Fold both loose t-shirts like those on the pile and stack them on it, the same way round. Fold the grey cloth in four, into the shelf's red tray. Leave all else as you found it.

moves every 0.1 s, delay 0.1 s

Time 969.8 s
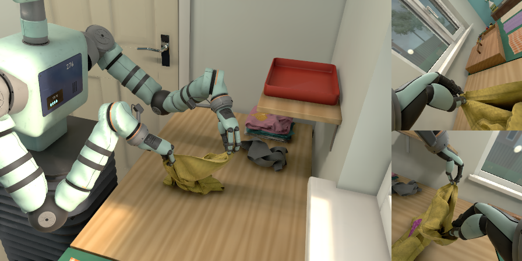C531 R484638439524591534587496451000t512536605i518540605m503540606e413649396 L527631439511597477458525587000t517465604i520453605m504454605e473632516

R497472491493503503500e523487509 L502521493499503500500
R498474494494502501500e523484500 L501518494499502499500e498503500
R498478496495501501500e530466467 L501516496499502499500e501501504
R498481494495502502500e535435434 L502514496e502499504
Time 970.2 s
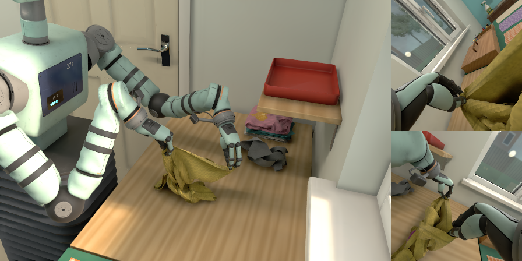C531 R484627435522594524585493448000t512536605i518540605m503540606e424643398 L529641436511596475462527588000t517465604i520453605m504454605e471634515

R499486492496503502500e525442447 L501509496t498488494i497510496m500503498e501498502
R499491493498502502500e511467477 L500504498t497498499i498503499m499499500
R499492497498500501500e506481488 L500502500t496511501i499492500m499491501
R501490497497500500500e507480490 L501501499t497507501i499496500m499496501
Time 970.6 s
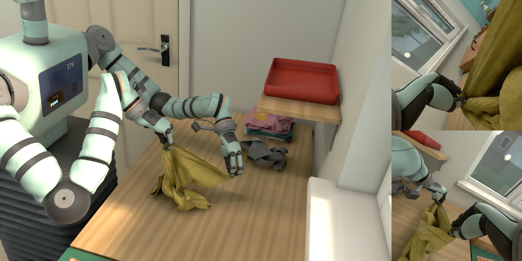C531 R484622432521596518584492446000t512536605i518540605m503540606e435622378 L530646434510596475463527589000t516466604i519453605m504453605e471634517

R506484495497501501500e509471488 L506501495498500499500t498512500i499490500m500492500
R511478492498502501500e510462487 L510500491497499499500t499504500i499498500m500499500
R513476490498503500500e509460488 L511499489497499499500t500507500i500494500m500494500
R512476490497503500500e507461490 L511499489497499498500t500502500i500498500m500498500e506491492
